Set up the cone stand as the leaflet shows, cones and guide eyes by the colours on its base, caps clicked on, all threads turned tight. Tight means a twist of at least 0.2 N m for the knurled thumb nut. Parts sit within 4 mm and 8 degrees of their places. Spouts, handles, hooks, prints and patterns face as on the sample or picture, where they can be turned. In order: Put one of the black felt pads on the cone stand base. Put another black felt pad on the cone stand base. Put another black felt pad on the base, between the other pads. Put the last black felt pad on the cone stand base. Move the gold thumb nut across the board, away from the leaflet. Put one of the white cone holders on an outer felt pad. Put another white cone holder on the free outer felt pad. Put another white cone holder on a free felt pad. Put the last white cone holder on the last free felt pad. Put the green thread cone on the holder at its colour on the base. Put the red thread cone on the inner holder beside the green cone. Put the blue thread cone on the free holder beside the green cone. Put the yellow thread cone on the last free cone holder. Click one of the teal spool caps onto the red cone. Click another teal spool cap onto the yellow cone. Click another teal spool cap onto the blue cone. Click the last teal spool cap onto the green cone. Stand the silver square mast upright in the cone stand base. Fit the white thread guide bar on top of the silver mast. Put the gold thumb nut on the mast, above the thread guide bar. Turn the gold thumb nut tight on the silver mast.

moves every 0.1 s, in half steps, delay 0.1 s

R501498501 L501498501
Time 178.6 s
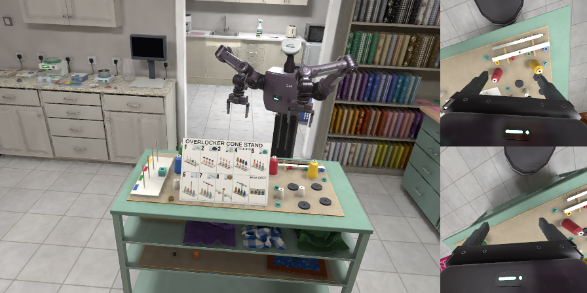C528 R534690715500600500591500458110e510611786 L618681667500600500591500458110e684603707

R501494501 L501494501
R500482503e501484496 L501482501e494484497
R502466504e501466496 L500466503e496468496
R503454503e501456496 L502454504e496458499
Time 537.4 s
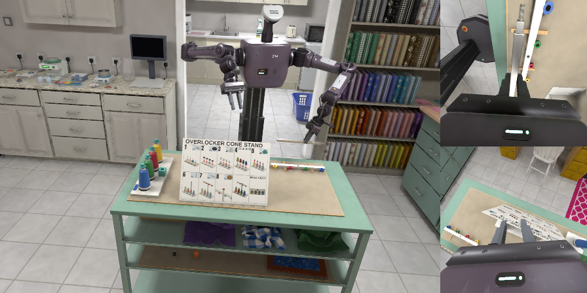C528 R528640616524582447410499457030e462593708 L635713680465594503491500400013e696618736

Re504486493
hold
hold
hold
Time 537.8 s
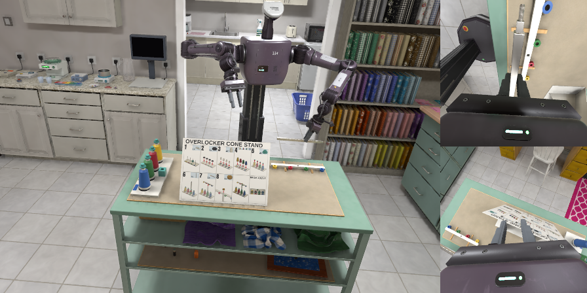C528 R528640616524582448410499457030e462592707 L635712680465594503491500400013e696616735

R502496504
B500499499
B499492495
B497481487
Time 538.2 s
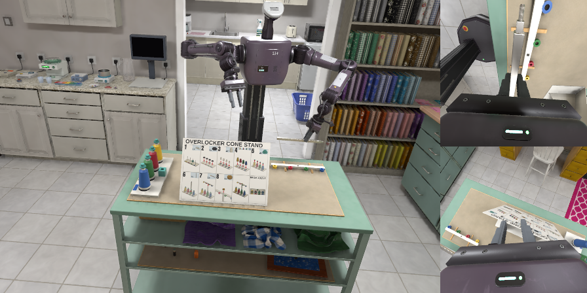C528 R527639616523582447409499458030e460592708 L634712680465594504490500400013e694616735

B496469479
L487494502500500497500 B494459472
B493452467
L492496503 B492448464
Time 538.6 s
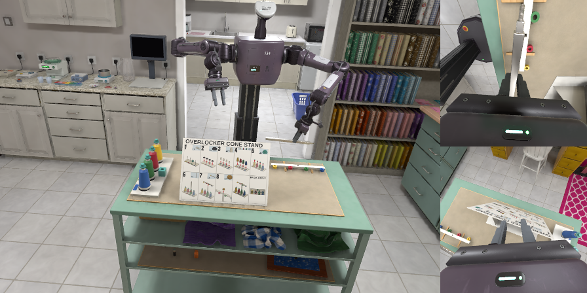C528 R495640620519582446406499465030e437592718 L608712674466594506482500402013e673616724

B491446463
B491447463
B492451466
B493458470
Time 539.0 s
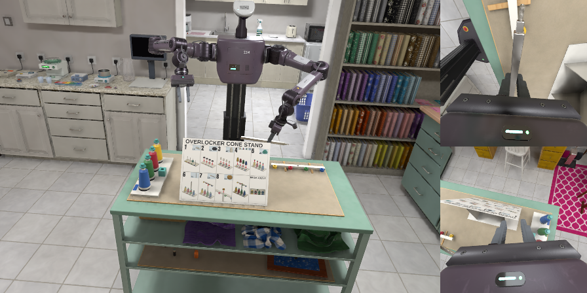C528 R449639631513582444403499477030e408592733 L568712672468594510470500405013e643616714

B495466476
B497476483
B498487491
B500494495
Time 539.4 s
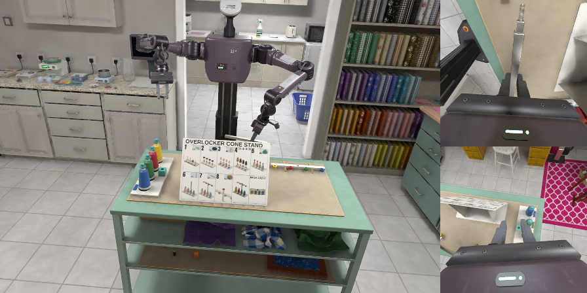C528 R433640637510582443402500482030e394592741 L554712671468594512466500406013e627616710

B502490492
B503478485
B503466476
B504456469
